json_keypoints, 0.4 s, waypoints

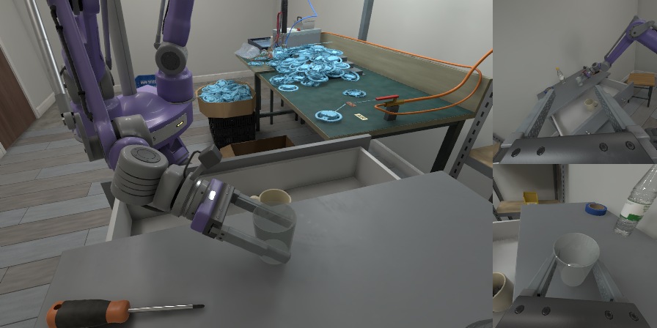R 658 -354 894, 85 31 -42, 35 -94 0, 59. L 461 247 1232, 26 -95 -18, -95 -22 -21, 80. Camera 767 -623 1226, -44 70 -56, 86 51 -4
{"right": {"points": [555.6, -391.2, 945.2, 644.1, -316.8, 894.3, 671.3, -390.8, 894.5]}, "left": {"points": [430.0, 361.3, 1253.0, 413.5, 236.3, 1221.2, 508.8, 258.5, 1242.1]}}

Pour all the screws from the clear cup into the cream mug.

{"right": {"points": [555.9, -390.8, 939.7, 644.8, -318.2, 888.3, 670.8, -388.8, 888.5]}, "left": {"points": [429.7, 361.7, 1252.9, 413.2, 236.7, 1221.2, 508.5, 258.9, 1242.0]}}
